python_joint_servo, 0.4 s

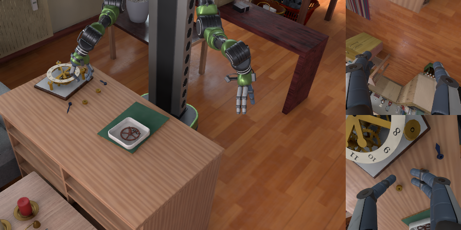R joints -15 7 89 -32 -71 -125, 550 -147 891, -1 0 -100, -81 59 1, 31, tips 0 -24 146, 12 23 146, -12 24 147. L joints 41 35 73 -29 -110 -44, 532 685 1057, 33 34 -88, -94 6 -33, 126, tips 0 75 145, 12 -74 147, -12 -74 147. Torso joints 746. Base. Camera 1761 930 2073, -67 -32 -67, -46 89 4
right.servo_j([-0.270, 0.120, 1.545, -0.557, -1.242, -2.178])
right.gripper.move(0.031)
right.move_thumb(0.000, -0.024, 0.146)
right.move_index(0.012, 0.023, 0.146)
right.move_middle(-0.012, 0.024, 0.147)
left.servo_j([0.714, 0.615, 1.283, -0.509, -1.922, -0.762])
left.gripper.move(0.126)
left.move_thumb(0.000, 0.075, 0.145)
left.move_index(0.012, -0.074, 0.147)
left.move_middle(-0.012, -0.074, 0.147)
torso.move(0.746)
base.move(0.000, 0.000, 0.000)

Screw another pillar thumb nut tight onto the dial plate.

right.servo_j([-0.349, 0.383, 1.089, -0.667, -1.209, -1.854])
right.gripper.move(0.030)
right.move_thumb(0.000, -0.024, 0.145)
left.servo_j([0.714, 0.613, 1.288, -0.509, -1.924, -0.764])
